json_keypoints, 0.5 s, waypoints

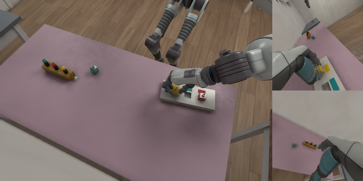R 626 -229 289, 0 0 -100, 100 0 0, 119, tips 21 -14 152, 30 130 154, 6 130 155. L 660 334 51, 3 -3 -100, -40 92 -3, 21, tips 22 -37 153, 34 -78 155, 9 -79 155. Camera 1023 396 648, -37 -29 -88, -60 80 -1
{"right": {"points": [625.7, -229.4, 409.2, 556.2, -229.3, 289.2, 695.2, -229.3, 289.2], "thumb": [21.3, -13.5, 151.9], "index": [30.0, 129.5, 153.6], "middle": [5.7, 130.2, 154.5]}, "left": {"points": [656.4, 337.6, 171.3, 651.5, 353.5, 50.6, 668.0, 315.5, 52.1], "thumb": [21.5, -36.6, 152.6], "index": [34.0, -78.3, 154.6], "middle": [9.4, -78.6, 154.8]}}

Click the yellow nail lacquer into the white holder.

{"right": {"points": [625.9, -229.1, 409.2, 556.3, -229.1, 289.2, 695.3, -229.1, 289.2]}, "left": {"points": [656.2, 337.4, 153.9, 654.3, 346.8, 33.5, 665.0, 322.2, 34.4], "thumb": [25.5, -71.7, 138.6], "index": [31.1, -59.7, 148.1], "middle": [8.0, -60.0, 146.9]}}
